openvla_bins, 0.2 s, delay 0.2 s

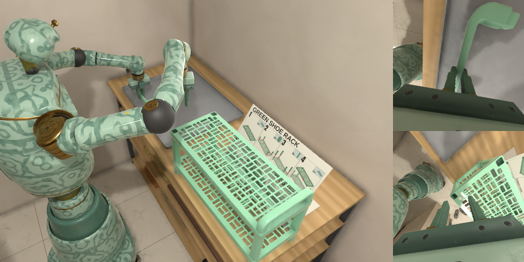R -66 -105 1117, 0 74 67, 99 -8 9, 45. L -314 -199 1679, 0 73 68, 85 -36 39, 13. Base. Camera 1825, -1 -73 -68

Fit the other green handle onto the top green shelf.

121 99 146 128 121 120 104 135 124 113 135 157 152 0 128 128 128
